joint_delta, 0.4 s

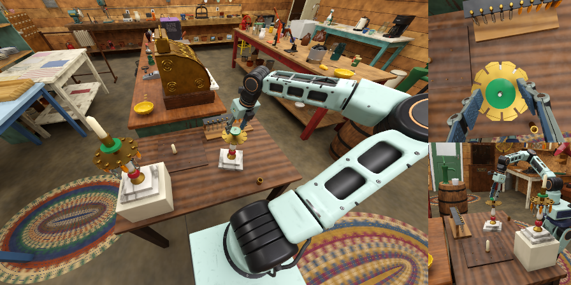R joints 85 60 98 118 -66 68 26, 475 -127 1051, 27 4 -96, 15 -99 0, 69. Torso joints 388. Base. Camera -4 114 1523, 65 -18 -74, -27 -96 0

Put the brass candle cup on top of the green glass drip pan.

R557498549538517520500500 T501 B500500500
